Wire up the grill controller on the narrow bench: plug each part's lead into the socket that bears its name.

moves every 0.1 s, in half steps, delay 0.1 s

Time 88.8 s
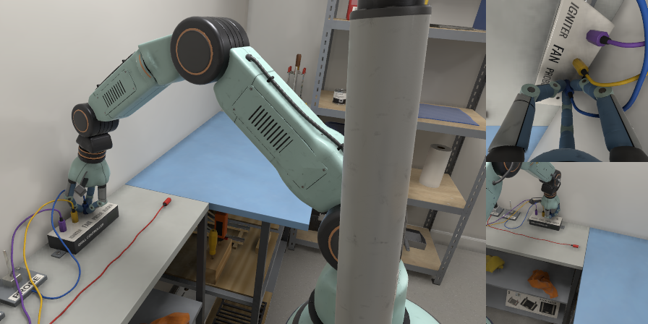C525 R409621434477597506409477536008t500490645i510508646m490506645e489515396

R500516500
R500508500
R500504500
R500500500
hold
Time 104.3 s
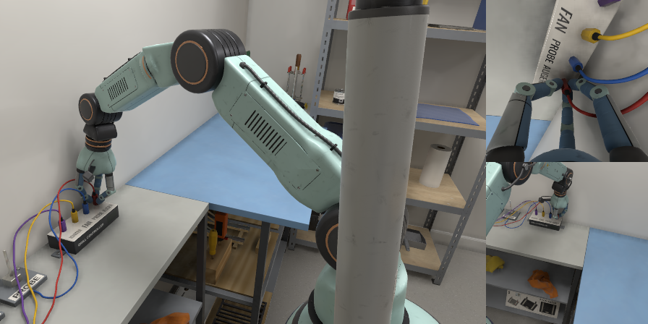C525 R410620444482598501408483537008t500484645i509505648m492505647e488520401

R500508500t500517491i474485480m524485481
R502504499t500511496i485491489m513492490
R502502499t500503500i499499497m499500498
R504502498t500500501i504502499m494502500
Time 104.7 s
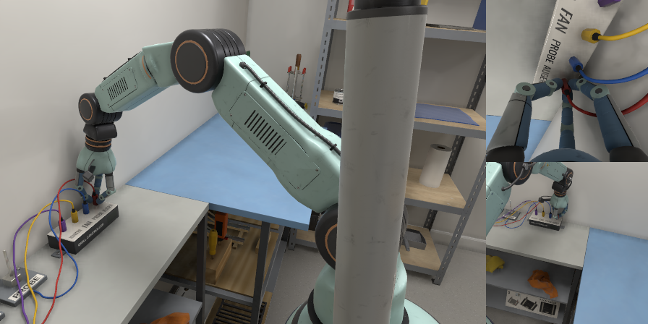C525 R411620444483598501408483537009t500484646i510506647m492506647e488520401

Ri504502499m494502500
Rt500500501i504501499
Rm498501500
Ri501500500m500501500
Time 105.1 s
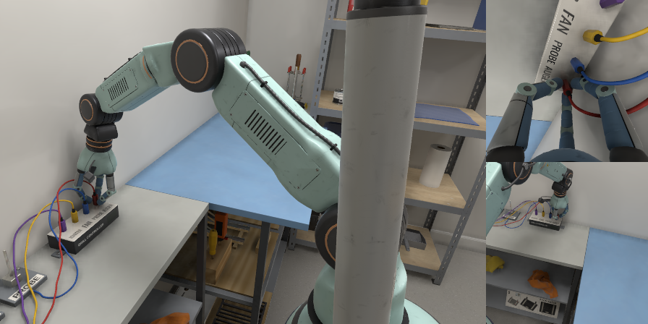C525 R411620444483598501408484537017t500484647i514508646m486508646e488520401

Rt500506500i497499501m504498500
hold
Rt500501499i496498500m504497500
Rt500507496i493495496m507496496
